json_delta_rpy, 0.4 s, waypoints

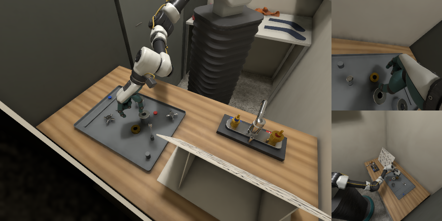R 378 -711 116, 12 0 -99, -2 -100 0, 35, tips 15 12 125, 15 81 126, 6 44 74, -10 40 66, -21 39 60. Base. Camera 804 -705 589, -61 20 -76, 36 93 -4

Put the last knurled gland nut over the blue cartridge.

{"arm": {"position": {"x": -3.0, "y": -9.2, "z": -58.1}, "rotation": {"roll": -0.1, "pitch": -0.6, "yaw": -0.6}, "thumb": {"thumb_x": 0.1, "thumb_y": 0.0, "thumb_z": 0.0}, "index": {"index_x": 0.0, "index_y": 0.2, "index_z": 0.0}, "middle": {"middle_x": 0.0, "middle_y": 0.0, "middle_z": 0.1}, "ring": {"ring_x": 0.0, "ring_y": 0.0, "ring_z": 0.1}, "little": {"little_x": 0.4, "little_y": -0.7, "little_z": -0.5}}, "base": {"forward": 0.0, "left": 0.1, "turn_left": 0.0}}
